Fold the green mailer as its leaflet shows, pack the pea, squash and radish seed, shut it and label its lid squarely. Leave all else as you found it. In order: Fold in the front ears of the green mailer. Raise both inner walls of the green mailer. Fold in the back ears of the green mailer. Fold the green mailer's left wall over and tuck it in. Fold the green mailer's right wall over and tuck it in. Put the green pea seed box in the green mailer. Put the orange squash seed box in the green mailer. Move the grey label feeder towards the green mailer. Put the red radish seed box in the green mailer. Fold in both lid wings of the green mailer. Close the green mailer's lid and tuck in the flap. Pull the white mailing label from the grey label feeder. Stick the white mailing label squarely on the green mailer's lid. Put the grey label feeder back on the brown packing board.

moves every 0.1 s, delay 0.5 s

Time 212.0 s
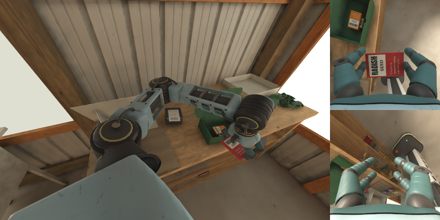C541 R610589244486597521455513412040t518472631i519528631m481528631r481472631e595546160 L570596312535592518546500411081t519549631i519452631m481451631r481550631e493560350 E560542

B504493511
Lr500466496 B504494509
B503496507
B502497505
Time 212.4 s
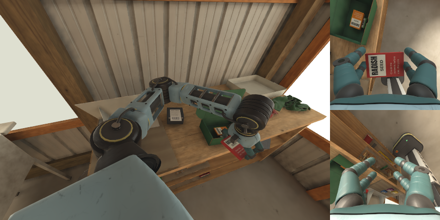C541 R610589244486597521455513412040t518472631i519528631m481528631r481472631e596546160 L570596312535592518546500411081t519549631i519452631m481451631r481549631e493560350 E560542

Lr500465496 B501498504
Lm500534497
hold
B501498502
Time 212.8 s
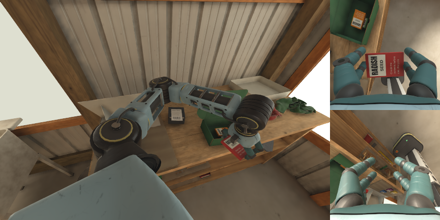C541 R610589244486597521455513412040t518472631i519528631m481528631r481472631e596546160 L570596312535592518546500411081t519549631i519452631m481451631r481549631e493560350 E560542

B502497504
B503496506
B503495508
Lm500535497 B504493510
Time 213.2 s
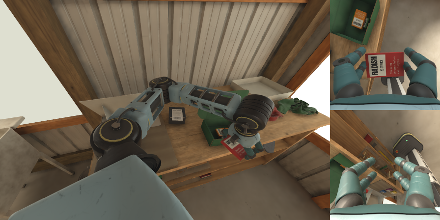C541 R610589244486597521455513412040t518472631i519528631m481528631r481472631e596546160 L570596312535592518546500411081t519549631i519452631m481451631r481549631e493560350 E560542

Lr500464496 B504493511
B505492512
B506492513
B506491514
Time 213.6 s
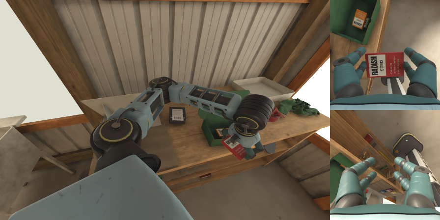C541 R610589244486597521455513412040t518472631i519528631m481528631r481472631e596546160 L570596312535592518546500411081t519549631i519452631m481451631r481549631e493560350 E560542

B506491514
B506491515
Lm500536496 B506491515
B506491514
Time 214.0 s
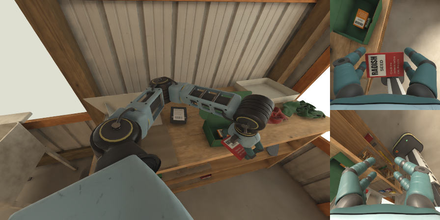C541 R610589244486597521455513412040t518472631i519528631m481528631r481472631e595546160 L571596312535592518546500411081t519549631i519452631m481451631r481549631e494560350 E560542

B505491513
Lr500463495 B505492513
B505492512
Lm500537496 B505493510
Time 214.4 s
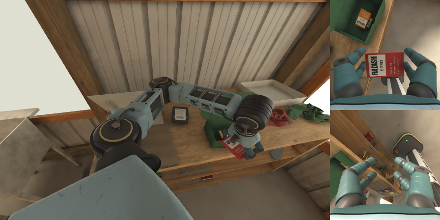C541 R610589244486597521455513412040t518472631i519528631m481528631r481472631e595546160 L570596312535592518546500411081t519549631i519452631m481451631r481549631e493560350 E560542

B504494509
B503496507
B502496506
B501498504
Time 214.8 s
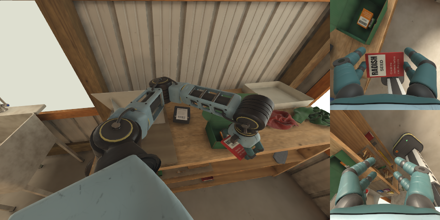C541 R610589244486597521455513412040t518472631i519528631m481528631r481472631e596546160 L570596312535592518546500411081t519549631i519452631m481451631r481549631e493560350 E560542

hold
Lm500538496 B500499501
B501498502
Lr500462495 B502497504
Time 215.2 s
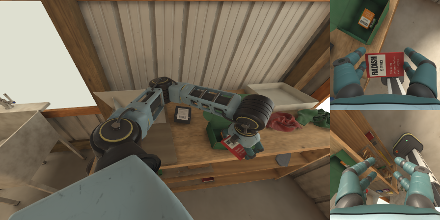C541 R610589244486597521455513412040t518472631i519528631m481528631r481472631e596546160 L570596312535592518546500411081t519549631i519452631m481451631r481549631e493560350 E560542

B503497506
B503495507
B504494509
Lm500538495 B504493511
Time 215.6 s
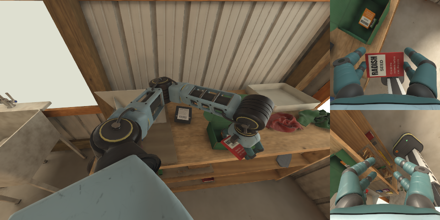C541 R610589244486597521455513412040t518472631i519528631m481528631r481472631e596546160 L570596312535592518546500411081t519549631i519452631m481451631r481549631e494560350 E560542

B505492512
Lm500539495 B505491513
B506491514
B506491515
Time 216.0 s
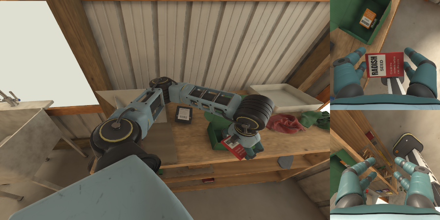C541 R610589244486597521455513412040t518472631i519528631m481528631r481472631e596546160 L570596312535592518546500411081t519549631i519452631m481451631r481549631e493560350 E560542

B506491514
Lr500461495 B506491514
B506491514
B506491514
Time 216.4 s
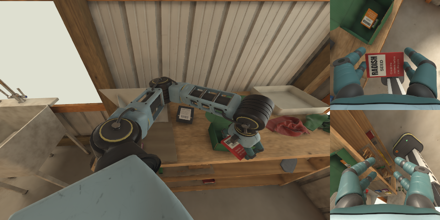C541 R610589244486597521455513412040t518472631i519528631m481528631r481472631e595546160 L570596312535592518546500411081t519549631i519452631m481451631r481549631e493560350 E560542

Lm500540495 B505491513
B505492512
B505493511
B504494510
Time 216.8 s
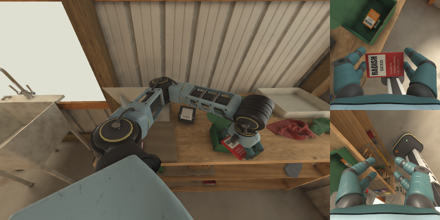C541 R610589244486597521455513412040t518472631i519528631m481528631r481472631e596546160 L570596312535592518546500411081t519549631i519452631m481451631r481549631e493560350 E560542

B503495508
B502496506
Lr500460495 B502497504
B501499503
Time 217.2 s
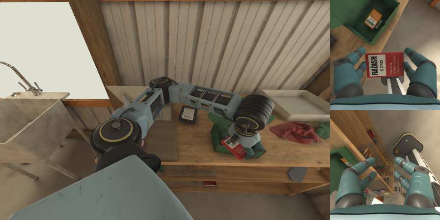C541 R610589244486597521455513412040t518472631i519528631m481528631r481472631e595546160 L570596312535592518546500411081t519549631i519452631m481451631r481549631e493560350 E560542

hold
Lm500541494 B501499502
B502498503
Lr500460494 B502496505
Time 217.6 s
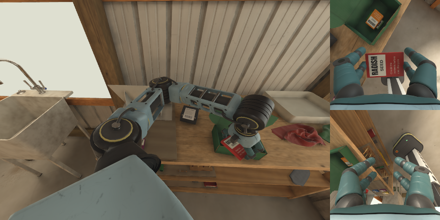C541 R610589244486597521455513412040t518472631i519528631m481528631r481472631e596546160 L570596312535592518546500411081t519549631i519452631m481451631r481549631e493560350 E560542

B503495507
B503494509
B504494511
B505493512
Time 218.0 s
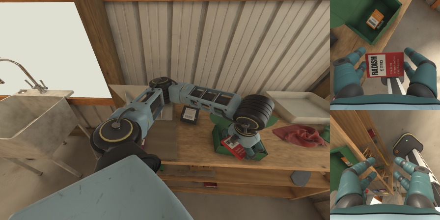C541 R610589244486597521455513412040t518472631i519528631m481528631r481472631e596546160 L571596312535592518546500411081t519549631i519452631m481451631r481549631e494560350 E560542

B506492513
Lr500459494 B506491513
B505491514
B506490514
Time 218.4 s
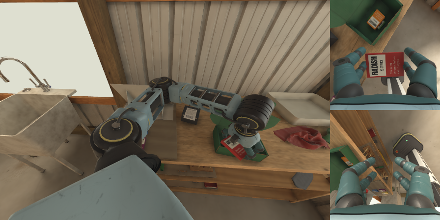C541 R610589244486597521455513412040t518472631i519528631m481528631r481472631e596546160 L570596312534592518546500411081t519549631i519452631m481451631r481549631e493560350 E560542

B506490515
Lm500542494 B506491514
B505492514
B505492513
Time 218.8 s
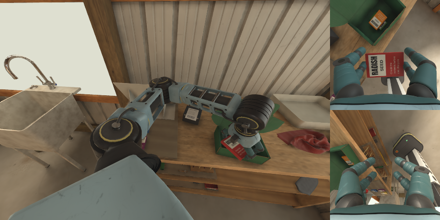C541 R610590244486597521455513412040t518472631i519528631m481528631r481472631e595546160 L570596312534592518546500411081t519549631i519452631m481451631r481549631e493560350 E560542

B505492513
B505493511
B504494509
B503495508
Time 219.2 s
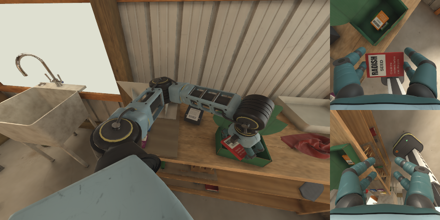C541 R610589244486597521455513412040t518472631i519528631m481528631r481472631e596546160 L570596312535592518546500411081t519549631i519452631m481451631r481549631e493560350 E560542

Lr500458494 B503496506
B502497504
B501498502
hold
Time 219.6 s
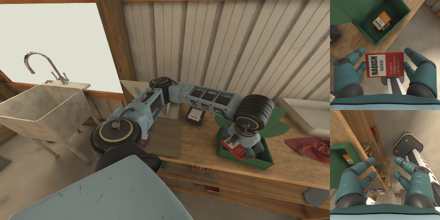C541 R610589244486597521455513412040t518472631i519528631m481528631r481472631e595546160 L570596312535592518546500411081t519549631i519452631m481451631r481549631e493560350 E560542

B501499502
B501498504
B502496506
B503495507
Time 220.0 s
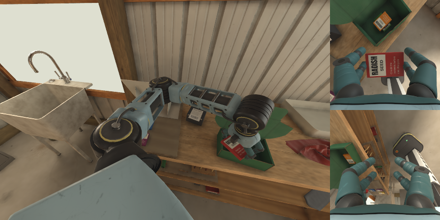C541 R610589244486597521455513412040t518472631i519528631m481528631r481472631e596546160 L570596312535592518546500411081t519549631i519452631m481451631r481549631e493560350 E560542

B504494509
B505494510
B505493512
B505492513
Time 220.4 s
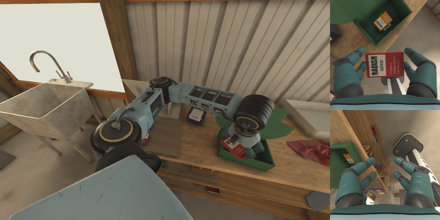C541 R610589244486597521455513412040t518472631i519528631m481528631r481472631e596546160 L571596312535592518546499411081t519549631i519452631m481451631r481549631e494560350 E560542

B505491514
Lm500543494r500457494 B506491514
B506490514
B506490514
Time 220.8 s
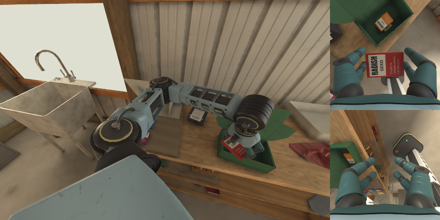C541 R610589244486597521455513412040t518472631i519528631m481528631r481472631e596546160 L570596312535592518546500411081t519549631i519452631m481451631r481549631e493560350 E560542

B506491514
B506492514
B505492513
B505492512
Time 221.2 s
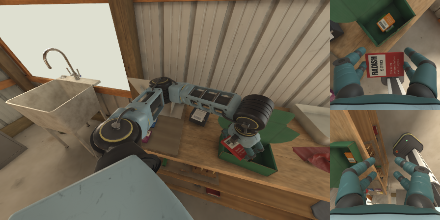C541 R610589244486597521455513412040t518472631i519528631m481528631r481472631e596546160 L570596312535592518546500411081t519549631i519452631m481451631r481549631e493560350 E560542

B505493511
B504494510
B503495508
B502496506
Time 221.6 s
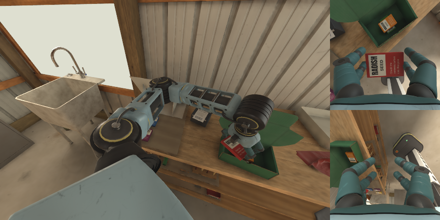C541 R610589244486597521455513412040t518472631i519528631m481528631r481472631e596546160 L570596312535592518546500411081t519549631i519452631m481451631r481549631e493560350 E560542

B502497504
hold
Lr500458494 B501499501
Lm500542494 B501499502
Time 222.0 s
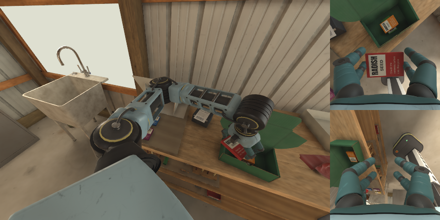C541 R610590244486597521455513412040t518472631i519528631m481528631r481472631e596546160 L570596312534592518546500411081t519549631i519452631m481451631r481549631e493560350 E560542

B501498504
B502497506
B503495507
B504494509
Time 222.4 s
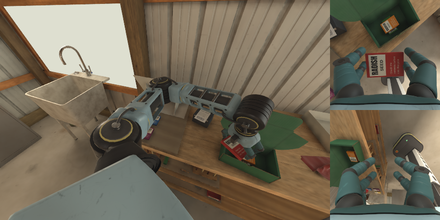C541 R610589244486597521455513412040t518472631i519528631m481528631r481472631e596546160 L570596312535592518546500411081t519549631i519452631m481451631r481549631e493560350 E560542

B504493510
B505492512
B505492513
B506491514
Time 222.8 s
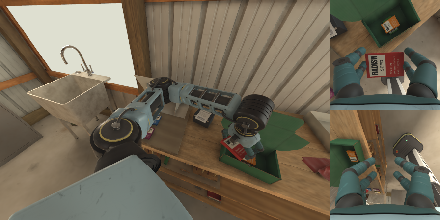C541 R610589244486597521455513412040t518472631i519528631m481528631r481472631e596546160 L571596312535592518546500411081t519549631i519452631m481451631r481549631e494560350 E560542

B506491514
B506491514
B506491515
B506491515
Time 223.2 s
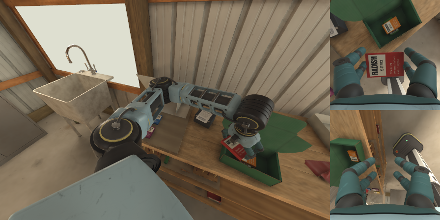C541 R610589244486597521455513412040t518472631i519528631m481528631r481472631e596546160 L570596312535592518546500411081t519549631i519452631m481451631r481549631e493560350 E560542

B506491514
B505492513
B505492512
B504493511
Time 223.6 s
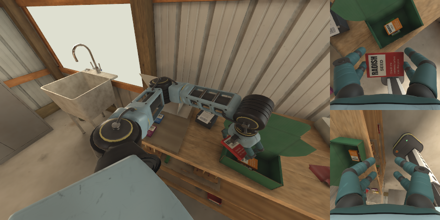C541 R610589244486597521455513412040t518472631i519528631m481528631r481472631e596546160 L570596312535592518546500411081t519549631i519452631m481451631r481549631e493560350 E560542

B504493509
B503495508
B503496507
B502497505
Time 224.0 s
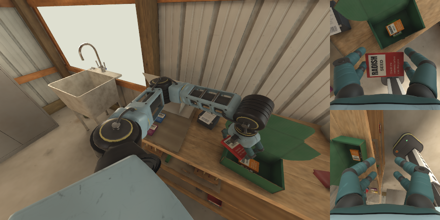C541 R610589244486597521455513412040t518472631i519528631m481528631r481472631e596546160 L570596312535592518546500411081t519549631i519452631m481451631r481549631e493560350 E560542

hold
hold
B501499501
B501498503
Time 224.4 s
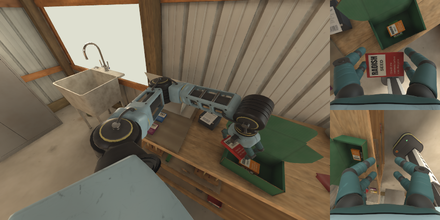C541 R610589244486597521455513412040t518472631i519528631m481528631r481472631e596546160 L570596312535592518546500411081t519549631i519452631m481451631r481549631e493560350 E560542

B502497506
B503496507
B504494509
B504493510
